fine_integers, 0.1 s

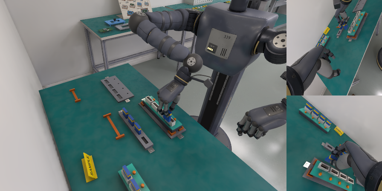R 495 38 119, 4 0 -100, 99 -14 4, 5, tips 15 36 124, 24 56 125, 6 57 125, -10 41 57, -22 41 52. L 409 317 182, -1 1 -100, -74 67 2, 27, tips 15 -18 124, 15 -76 125, 7 -43 74, -10 -40 66, -21 -39 59. Base. Camera 919 356 646, -51 -57 -64, -75 66 1
49502,3831,11919,23524,20468,452,526,1464,3624,12395,2438,5588,12549,567,5712,12486,-963,4120,5709,-2159,4093,5186,40947,31688,18247,12653,-28696,-229,2692,1518,-1774,12412,1511,-7585,12539,666,-4348,7385,-1014,-4007,6598,-2111,-3908,5936,0,0,0

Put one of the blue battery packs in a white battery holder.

47447,4144,11770,23494,20445,319,0,1791,6007,11379,2113,4242,11972,517,4532,11900,-1013,4198,5601,-2140,4126,5104,40971,31674,18279,12658,-28701,-226,2706,1530,-1753,12413,1510,-7567,12537,664,-4348,7394,-1020,-4003,6587,-2160,-3885,5967,6,0,2
